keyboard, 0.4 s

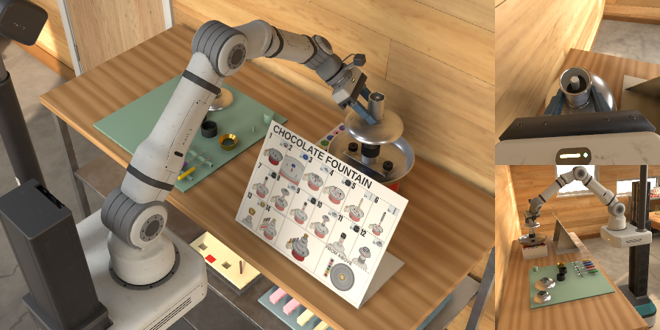R 294 1127 1386, 69 67 -29, -39 1 -92, 49. Base. Camera 1384, -2 68 73, 100 3 0

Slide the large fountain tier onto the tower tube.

> f59 w1 x10
